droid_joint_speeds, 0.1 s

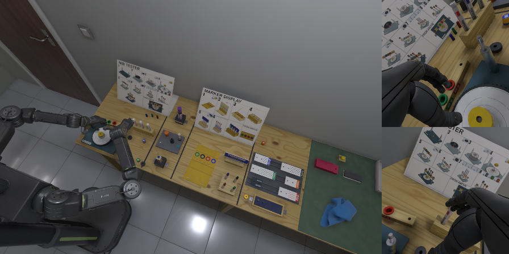R joints 45 47 -42 106 -129 69 -130, 572 -185 181, 0 33 -94, 100 -1 0, 81, tips 13 -10 103, 18 89 104, 3 90 105, -11 90 102, -24 88 86. L joints 80 26 -102 95 46 -48 63, 552 -4 96, -1 -6 -100, -90 44 -2, 41, tips 13 -13 105, 20 -66 106, 6 -66 105, -8 -34 56, -18 -32 50. Torso joints 751. Base. Camera 165 -775 1382, 41 16 -90, 36 -93 0

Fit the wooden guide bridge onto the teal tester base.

[0.02, 0.00, 0.01, 0.01, 0.02, 0.03, 0.01, 0.00, 0.000, 0.000, 0.000, 0.000, 0.000, 0.000, 0.000, 0.000, 0.000, 0.000, 0.000, 0.000, 0.000, 0.000, 0.000, -0.13, -0.15, 0.12, -0.29, -0.25, -0.19, 0.66, 0.50, 0.000, 0.000, 0.000, 0.000, 0.000, 0.000, 0.000, 0.000, 0.000, 0.000, 0.000, 0.000, 0.000, 0.000, 0.000, -0.014, 0.000, 0.000, 0.00]
